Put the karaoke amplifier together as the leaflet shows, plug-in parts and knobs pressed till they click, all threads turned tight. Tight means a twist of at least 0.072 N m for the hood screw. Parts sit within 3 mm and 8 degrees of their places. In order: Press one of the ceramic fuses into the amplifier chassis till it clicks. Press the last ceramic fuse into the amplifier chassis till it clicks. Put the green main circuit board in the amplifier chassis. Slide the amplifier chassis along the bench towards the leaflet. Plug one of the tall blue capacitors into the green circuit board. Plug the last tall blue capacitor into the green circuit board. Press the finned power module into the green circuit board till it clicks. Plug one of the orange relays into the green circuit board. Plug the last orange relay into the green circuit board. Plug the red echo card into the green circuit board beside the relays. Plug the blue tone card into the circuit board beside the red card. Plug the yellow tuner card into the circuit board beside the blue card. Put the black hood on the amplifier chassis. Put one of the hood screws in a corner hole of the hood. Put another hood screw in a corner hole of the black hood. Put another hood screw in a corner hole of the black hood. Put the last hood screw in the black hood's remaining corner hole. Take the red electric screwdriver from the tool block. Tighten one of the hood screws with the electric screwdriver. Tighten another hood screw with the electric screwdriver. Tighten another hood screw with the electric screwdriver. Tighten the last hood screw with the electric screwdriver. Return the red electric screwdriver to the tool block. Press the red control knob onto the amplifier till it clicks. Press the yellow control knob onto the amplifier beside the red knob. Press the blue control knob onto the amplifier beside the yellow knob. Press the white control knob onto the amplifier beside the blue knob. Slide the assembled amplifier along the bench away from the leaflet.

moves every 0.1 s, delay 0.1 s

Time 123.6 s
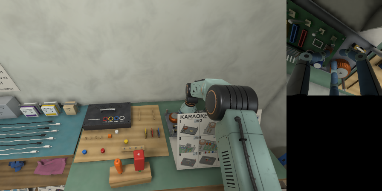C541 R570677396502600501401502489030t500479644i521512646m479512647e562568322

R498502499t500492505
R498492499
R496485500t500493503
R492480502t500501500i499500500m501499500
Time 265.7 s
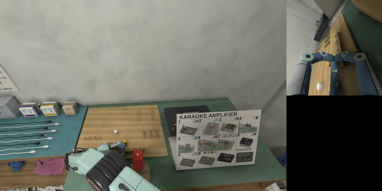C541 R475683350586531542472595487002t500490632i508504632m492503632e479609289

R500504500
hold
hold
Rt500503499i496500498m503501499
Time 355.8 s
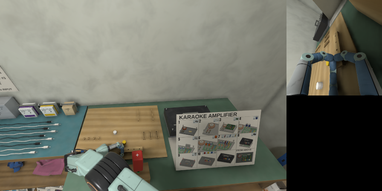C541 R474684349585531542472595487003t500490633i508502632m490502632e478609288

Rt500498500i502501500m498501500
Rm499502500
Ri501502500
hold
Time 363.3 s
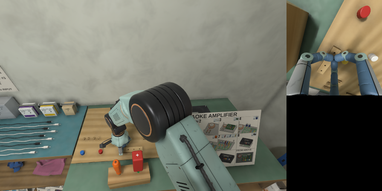C542 R472679348500600500490500600004t500490632i508505632m492505632e511554301

hold
R495500503
R488500506
R477505511
R469510515
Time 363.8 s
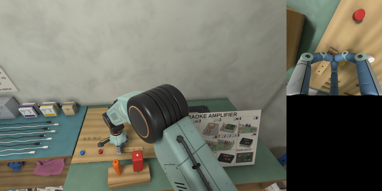C541 R465681352500600500490500600003t500490632i508505632m492505632e508558302

R469513516
R474512514
R484512508
R493511503
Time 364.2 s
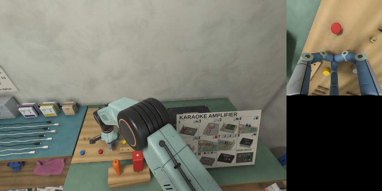C542 R456685356500600500490500600003t500490632i508505632m492505632e502570304

R498508500
R500505500m501499499
R500504500t500501499i499500500m500500501
Rt500499500i501501501m499501501
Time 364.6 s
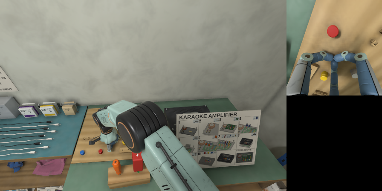C541 R455688357500600500490500600003t500489633i508504631m492504631e501572305

Rt500497499i503502501m497503501
hold
hold
Ri502501500
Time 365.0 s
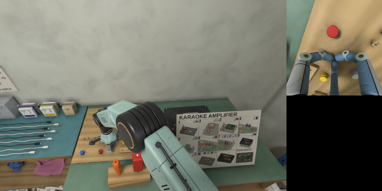C542 R455688356500600500490500600009t500486632i511506632m489507632e501572305

Ri501501500m499500500
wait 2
R501501499m499500501
R502501498t500505501i496498501m504498501
Ri496498500
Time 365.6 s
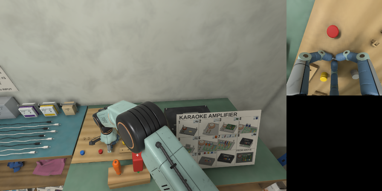C542 R455688356500600500490500600011t500486632i512506632m488507632e502572305

R500500500t500505500i496498500m505497500
Ri499500500m505497500
Rt500502498i497498498m503498498
Rt500504497i495497496m504497495
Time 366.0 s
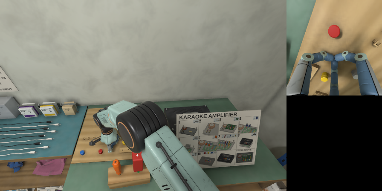C542 R456688356500600500490500600003t500490633i509505633m492505634e502572305

Rt500503498m503498496
Rt500502498i497498497m502499497
Ri497498498m502499498
hold
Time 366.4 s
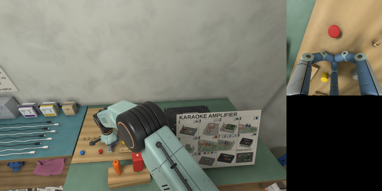C542 R456688356500600500490500600002t500490633i508505632m492505632e502572305

hold
R500496500m503498498
R500492500
R500491500
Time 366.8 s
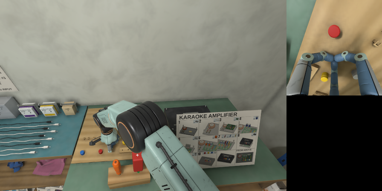C542 R456687356500600500490500600003t500490632i508505632m492505632e502571304

R500492500t500503498
R500495500
hold
Ri497497498
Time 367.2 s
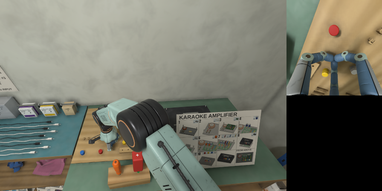C542 R456684356500600500490500600002t500490632i508505632m492505632e502569304

hold
R500499500500499499500m504498498
R501494499501495497500
R503489498502491495500
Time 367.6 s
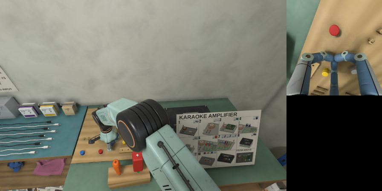C542 R456683356503600501485499599002t500490632i508504632m492505632e502569303

R505487498503484490500
R506489497504478486500
R506493496503476483500
R507495496502475482500
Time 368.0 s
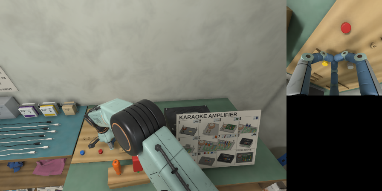C541 R459679355519598509458500591002t500490632i508504632m492505632e498567300

R507496496501475481500
R507496496500475480500
R506498496498476480500
R506499495496477479500
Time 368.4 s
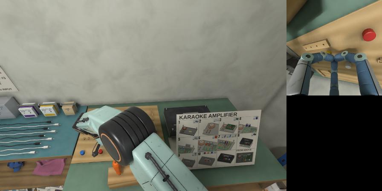C541 R463677353541589520430517569002t500490632i508504632m492505632e492571296

R507500496495478478500
R507500496494479477500
R507501496493480477500
R507502496492481477500
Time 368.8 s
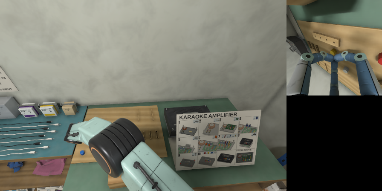C542 R466677352560574529422547541002t500490632i508504632m492505632e486579293

R507502496491482477500
R507503496490483476500
R508504496488485475500
R507505496488487475500m503497497
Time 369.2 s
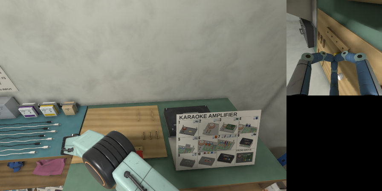C542 R471677350577552537441581509002t500490632i508504632m492505632e481590291

R507506496488488475500
R507507496488489477500
R506509497490493482500
R504509498494496487500
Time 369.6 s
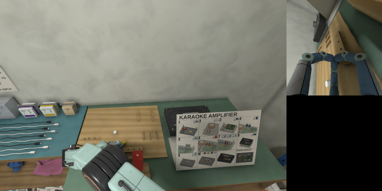C541 R474680349585533541469594488002t500490632i508504632m492504632e479603289

R502505499
R501502499499499498500
R500500500
hold
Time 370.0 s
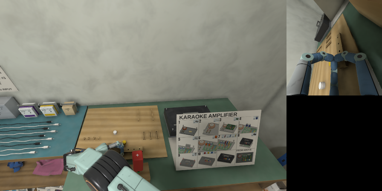C542 R474681348586531542473595486002t500490632i508504632m492504632e478607288

R500500500
R501502500
R501504501
R501505501
R500504500
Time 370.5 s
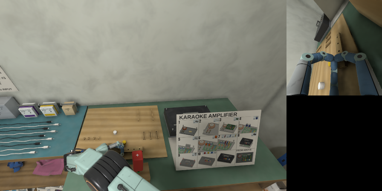C542 R474682349586531542473595486002t500490632i508504632m492504632e478608288

R500503500
R500504500
R500504500
R500504500m504500499
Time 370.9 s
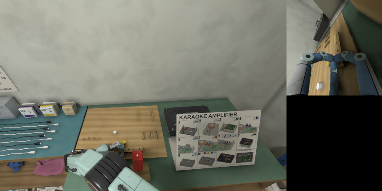C541 R474683349585531542472595486002t500490632i508503632m491502632e478609288

hold
hold
R501502500500500500500
hold
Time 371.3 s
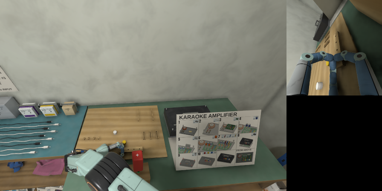C541 R474684349585531542472595486003t500490633i509502632m491501632e478609288

Rt500503498i497500498m503501499
Rt500501499i499500499m501501499
Rt500499500i501501500m499501500
Rt500498500m499501500
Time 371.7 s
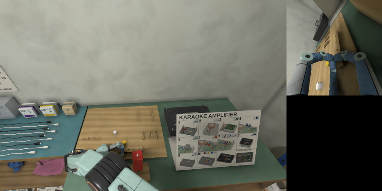C541 R474684349585531542472595486003t500489633i509502632m491501632e478609288

hold
Ri501501501
Rt500498500i503503501m498503501
Rm497504501
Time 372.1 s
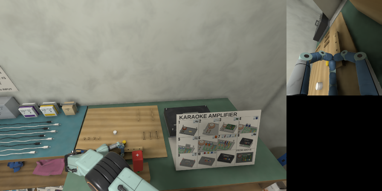C541 R474684349585531542472595486006t500487633i509502631m490500632e478609288

Ri503503501
Rt500501500i503503501m498504501
Ri502503501
Ri502503501m499504501
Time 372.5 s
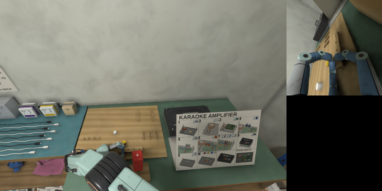C541 R474684349585531542472595487010t500486633i512503632m488502632e478609288

R500500500i501503501
R500494500
R500488500m500504500
R500484500m500502500
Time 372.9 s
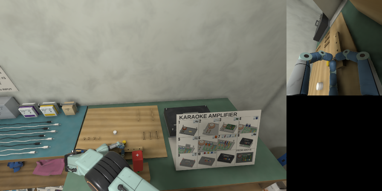C542 R474681349585531542472595486012t500487633i513506632m487505633e478606288

R500484500i499500500
R500490500m501500500
hold
hold
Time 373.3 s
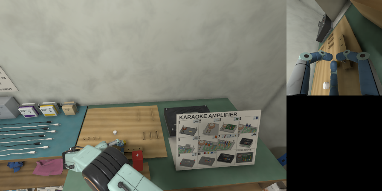C542 R474677349585531542472595486011t500487633i513506632m488506632e478602289

R500498500503502505500t500497499i502502500m498502500
R500496500506504511500
R500495500510507518500t500497500
R500495500513510523500
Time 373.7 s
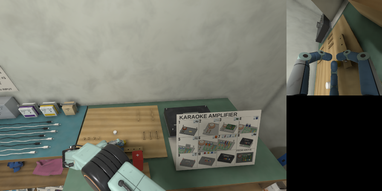C542 R474676349583538541461592494015t500484632i514507632m486508632e480594289

R500495500515514528500
R500496500515518532500
R500496500514521533500
R500496500513523532500
